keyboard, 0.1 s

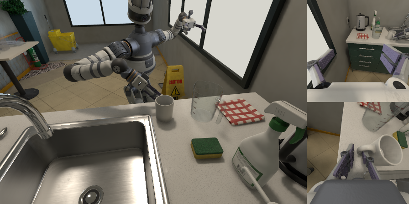R 23 411 582, 75 65 -14, 14 -36 -92, 22. L 291 225 1115, 28 25 -93, -96 0 -29, 120. Camera 1376, -1 60 80, 100 1 0

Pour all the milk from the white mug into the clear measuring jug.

R> d3 f3 s1 x1
